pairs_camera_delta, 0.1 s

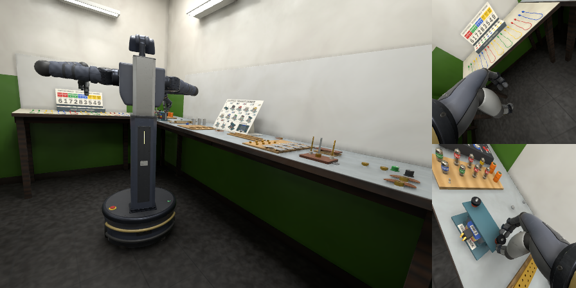R -511 -346 2032, -8 98 21, 29 -17 94, 25, tips 15 26 125, 24 66 125, 6 65 125, -10 43 56, -22 42 51. L -1059 -410 1623, -8 98 19, 54 20 -82, 42, tips 15 -18 125, 24 -75 125, 6 -76 125, -10 -40 66, -21 -39 59. Base. Camera 1025, 8 -98 -19

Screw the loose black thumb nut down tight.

R: position x=+1 y=+1 z=-1 rotation rx=+2.3 ry=-27.4 rz=-5.4 grip=+3 thumb thumb_x=+0 thumb_y=-1 thumb_z=+0 index index_x=+0 index_y=+2 index_z=+0 middle middle_x=+0 middle_y=+2 middle_z=+0 ring ring_x=+0 ring_y=+0 ring_z=+1 little little_x=+0 little_y=+0 little_z=+0 | L: position x=+0 y=+0 z=+0 grip=-1 thumb thumb_x=+0 thumb_y=+0 thumb_z=+0 index index_x=+0 index_y=+0 index_z=+0 middle middle_x=+0 middle_y=+0 middle_z=+0 little little_x=+0 little_y=+0 little_z=+0 | base forward=+0 left=+0 turn_left=+0.0
